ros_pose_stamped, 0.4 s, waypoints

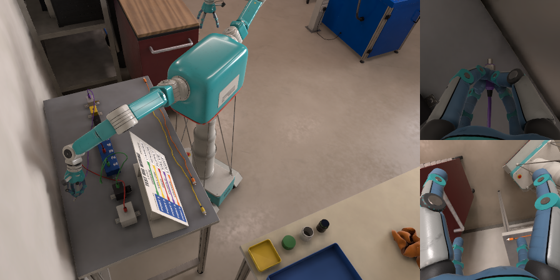R 283 -392 318, 0 0 -100, 0 100 0, 126, tips 0 -73 123, 72 0 123, 0 72 123, -72 0 123. L 143 834 93, -22 46 -86, 38 85 36, 5, tips 0 3 120, 6 0 122, 0 -15 121, -15 0 122. Base. Camera -699 1113 1419, 32 -54 -78, -82 -57 6
right_pose: {position: {x: 0.2829, y: -0.3920, z: 0.3184}, orientation: {x: 0.000, y: -1.000, z: 0.000, w: 0.001}}
right_gripper: {position: 0.1261}
right_thumb: {thumb_x: 0.0000, thumb_y: -0.0726, thumb_z: 0.1232}
right_index: {index_x: 0.0724, index_y: 0.0000, index_z: 0.1233}
right_middle: {middle_x: 0.0000, middle_y: 0.0724, middle_z: 0.1233}
right_ring: {ring_x: -0.0724, ring_y: 0.0000, ring_z: 0.1233}
left_pose: {position: {x: 0.1432, y: 0.8339, z: 0.0931}, orientation: {x: -0.163, y: -0.951, z: -0.215, w: 0.153}}
left_gripper: {position: 0.0048}
left_thumb: {thumb_x: 0.0000, thumb_y: 0.0029, thumb_z: 0.1201}
left_index: {index_x: 0.0059, index_y: 0.0000, index_z: 0.1221}
left_middle: {middle_x: 0.0000, middle_y: -0.0153, middle_z: 0.1214}
left_ring: {ring_x: -0.0148, ring_y: 0.0000, ring_z: 0.1216}
base: {forward: 0.0000, left: 0.0000, turn_left: 0.000}

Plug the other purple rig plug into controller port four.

right_pose: {position: {x: 0.2830, y: -0.3920, z: 0.3184}, orientation: {x: 0.000, y: -1.000, z: 0.000, w: 0.000}}
right_index: {index_x: 0.0723, index_y: 0.0000, index_z: 0.1233}
left_pose: {position: {x: 0.1654, y: 0.7971, z: 0.1416}, orientation: {x: -0.351, y: -0.923, z: -0.143, w: 0.064}}
left_gripper: {position: 0.0000}
left_thumb: {thumb_x: 0.0000, thumb_y: -0.0128, thumb_z: 0.1082}
left_index: {index_x: -0.0231, index_y: 0.0000, index_z: 0.0976}
left_middle: {middle_x: 0.0000, middle_y: 0.0117, middle_z: 0.1024}
left_ring: {ring_x: 0.0128, ring_y: 0.0000, ring_z: 0.1023}
base: {forward: -0.0003, left: 0.0000, turn_left: 0.001}
